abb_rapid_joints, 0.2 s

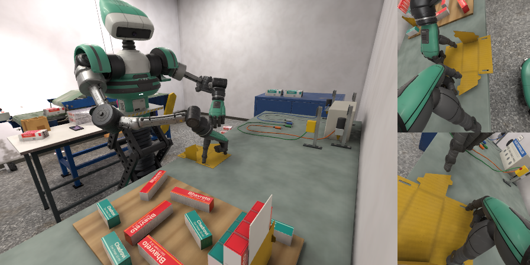R joints 47 13 -44 68 64 -68 -47, 540 0 11, 2 0 -100, 25 97 1, 72, tips 15 -13 122, 15 104 124, 6 44 74, -10 40 66, -22 39 60. L joints 47 49 -52 108 73 -73 -12, 433 133 78, -15 12 -98, -49 85 18, 71, tips 15 13 123, 15 -104 124, 6 -43 74, -10 -40 66, -21 -39 60. Torso joints 333. Base. Camera 965 -585 376, -62 71 -33, 76 64 -5
T_ROB_R: MoveAbsJ [47.4,13.5,-44.4,67.8,63.6,-68.0,-46.6], vmax, fine, tool0;
T_ROB_R: g_MoveTo 71.7;
T_ROB_R: Set_thumb [15.0,-12.9,122.4];
T_ROB_R: Set_index [15.3,104.0,124.1];
T_ROB_R: Set_middle [5.9,43.6,74.5];
T_ROB_R: Set_ring [-9.5,39.8,66.5];
T_ROB_R: Set_little [-21.6,39.2,59.9];
T_ROB_L: MoveAbsJ [47.5,49.1,-52.2,107.6,73.0,-73.4,-12.1], vmax, fine, tool0;
T_ROB_L: g_MoveTo 71.1;
T_ROB_L: Set_thumb [15.0,12.6,122.8];
T_ROB_L: Set_index [15.2,-104.0,124.3];
T_ROB_L: Set_middle [6.2,-43.1,74.1];
T_ROB_L: Set_ring [-9.7,-40.3,65.9];
T_ROB_L: Set_little [-20.9,-38.5,60.3];
Set_torso [332.7];
Set_base [0.0,0.0,0.0];

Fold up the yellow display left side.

T_ROB_R: MoveAbsJ [47.4,13.1,-44.9,66.1,63.3,-67.8,-47.4], vmax, fine, tool0;
T_ROB_R: g_MoveTo 56.8;
T_ROB_R: Set_thumb [13.2,-7.7,123.5];
T_ROB_R: Set_index [16.1,91.3,127.1];
T_ROB_R: Set_middle [6.0,43.6,74.4];
T_ROB_R: Set_ring [-9.5,39.8,66.3];
T_ROB_R: Set_little [-21.5,39.3,59.8];
T_ROB_L: MoveAbsJ [46.3,51.0,-51.5,107.1,74.2,-72.4,-14.4], vmax, fine, tool0;
T_ROB_L: Set_thumb [15.5,12.2,123.5];
T_ROB_L: Set_index [15.1,-105.6,123.9];
T_ROB_L: Set_middle [6.2,-43.1,74.0];
T_ROB_L: Set_ring [-10.4,-40.3,65.7];
T_ROB_L: Set_little [-20.6,-38.5,60.1];
Set_base [0.1,-0.1,0.0];
